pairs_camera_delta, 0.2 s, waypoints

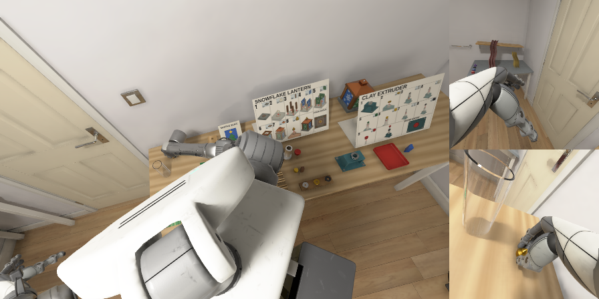R -325 40 1270, 15 49 86, -96 -14 25, 15, tips 16 33 134, 25 65 136, 5 65 135, -11 44 63. L -559 324 607, -8 -20 98, 99 -16 5, 104, tips 9 10 133, 25 -112 135, 6 -113 135, -11 -113 131. Base. Camera 1853, -15 -49 -86

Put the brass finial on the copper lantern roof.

R: position x=+0 y=-6 z=-10 rotation rx=+0.0 ry=+0.3 rz=-0.1 grip=-15 thumb thumb_x=+2 thumb_y=+30 thumb_z=-12 index index_x=-3 index_y=-17 index_z=-6 middle middle_x=+0 middle_y=-15 middle_z=-7 ring ring_x=+0 ring_y=+1 ring_z=-2 | L: position x=+0 y=+0 z=+1 | base forward=+0 left=+0 turn_left=+0.0
